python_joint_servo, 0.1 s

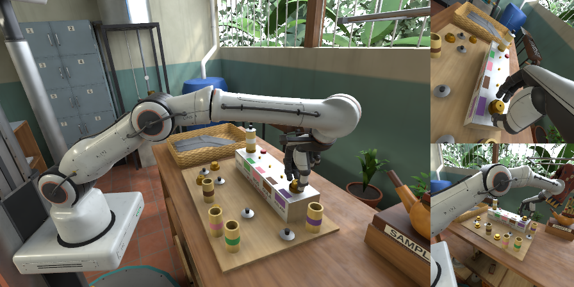R joints 6 52 45 1 108 -136, 746 56 135, 0 -1 -100, -4 100 -1, 39, tips 21 36 177, 34 97 179, 9 96 178, -14 57 94, -30 55 84. Torso joints 434. Base. Camera 518 -566 568, -3 91 -42, 100 0 -7
arm.servo_j([0.106, 0.910, 0.786, 0.026, 1.892, -2.374])
arm.gripper.move(0.039)
arm.move_thumb(0.021, 0.036, 0.177)
arm.move_index(0.034, 0.097, 0.179)
arm.move_middle(0.009, 0.096, 0.178)
arm.move_ring(-0.014, 0.057, 0.094)
arm.move_little(-0.030, 0.055, 0.084)
torso.move(0.434)
base.move(0.000, 0.000, 0.000)

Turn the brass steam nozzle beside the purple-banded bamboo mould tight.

arm.servo_j([0.106, 0.904, 0.796, 0.032, 1.882, -2.364])
arm.gripper.move(0.029)
arm.move_thumb(0.021, 0.041, 0.177)
arm.move_index(0.033, 0.090, 0.178)
arm.move_middle(0.009, 0.093, 0.178)
